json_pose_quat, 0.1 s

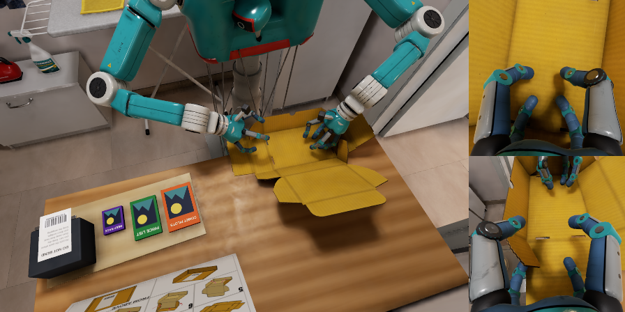R 385 -106 66, 13 82 -55, 64 -49 -59, 76, tips 0 -45 123, 45 0 123, 0 45 123, -46 0 123. L 441 77 23, 4 -53 -85, -69 -63 36, 46, tips 0 32 123, 32 0 123, 0 -28 122, -27 0 121. Base. Camera 781 -302 708, -47 14 -87, 30 95 -1
{"right": {"position": [0.385, -0.106, 0.066], "rotation": [0.421, -0.837, -0.277, -0.214], "gripper": 0.076, "thumb": [0.000, -0.045, 0.123], "index": [0.045, 0.000, 0.123], "middle": [0.000, 0.045, 0.123], "ring": [-0.046, 0.000, 0.123]}, "left": {"position": [0.441, 0.077, 0.023], "rotation": [0.249, 0.895, -0.351, 0.119], "gripper": 0.046, "thumb": [0.000, 0.032, 0.123], "index": [0.032, 0.000, 0.123], "middle": [0.000, -0.028, 0.122], "ring": [-0.027, 0.000, 0.121]}, "base": [0.000, 0.000, 0.000]}

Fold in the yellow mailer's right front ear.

{"right": {"position": [0.415, -0.071, 0.078], "rotation": [0.430, -0.824, -0.314, -0.195], "ring": [-0.045, 0.000, 0.123]}, "left": {"position": [0.439, 0.078, 0.011], "rotation": [0.252, 0.895, -0.349, 0.113], "gripper": 0.059, "thumb": [0.000, 0.032, 0.124], "middle": [0.000, -0.040, 0.126], "ring": [-0.043, 0.000, 0.126]}}
